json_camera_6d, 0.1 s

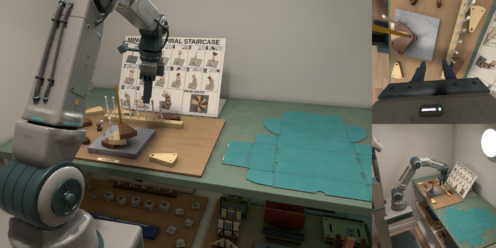R -124 -88 1029, -12 90 43, 0 -43 90, 42. Camera 511, -3 -90 -44
{"arm": {"position": [-0.124, -0.088, 1.029], "rotation": [-0.992, -0.111, -0.050, 0.003, -0.432, 0.902], "gripper": 0.042}}

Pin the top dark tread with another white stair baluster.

{"arm": {"position": [-0.102, -0.102, 1.062], "rotation": [-0.979, -0.092, 0.180, 0.202, -0.437, 0.877], "gripper": 0.026}}
